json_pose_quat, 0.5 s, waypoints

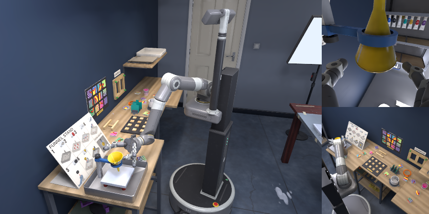R 269 795 204, 8 98 17, -100 8 1, 124, tips 0 -75 176, 30 125 157, 0 72 178, -30 123 159. Base. Camera -435 1513 951, 46 -78 -43, -86 -51 1
{"arm": {"position": [0.269, 0.795, 0.204], "rotation": [0.561, -0.434, 0.475, 0.521], "gripper": 0.124, "thumb": [0.000, -0.075, 0.176], "index": [0.030, 0.125, 0.157], "middle": [0.000, 0.072, 0.178], "ring": [-0.030, 0.123, 0.159]}, "base": [0.000, 0.000, 0.000]}

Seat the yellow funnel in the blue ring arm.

{"arm": {"position": [0.269, 0.794, 0.199], "rotation": [0.540, -0.458, 0.498, 0.500], "gripper": 0.100, "thumb": [0.000, -0.063, 0.176], "middle": [0.000, 0.059, 0.178], "ring": [-0.030, 0.125, 0.157]}, "base": [0.000, 0.000, 0.001]}
